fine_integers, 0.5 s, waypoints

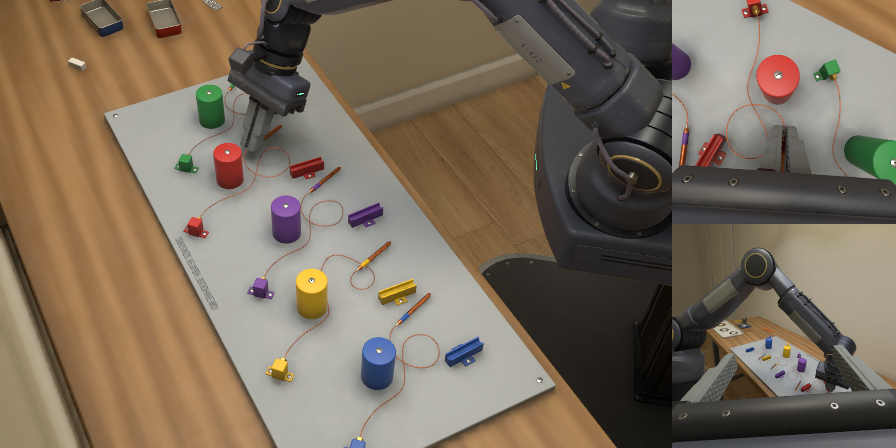R 369 -131 324, 8 99 -7, 98 -6 19, 110. L 597 146 28, 22 34 -91, 86 -50 2, 5. Camera 292 1122 993, 12 -65 -75, -98 -19 1
36902,-13124,32364,-12248,-13701,-13623,11000,59703,14616,2831,-25112,-14477,-5507,476

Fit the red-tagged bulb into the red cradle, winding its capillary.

36861,-13145,32372,-12247,-13713,-13632,11000,52037,12046,3980,-28615,-7728,-9607,0
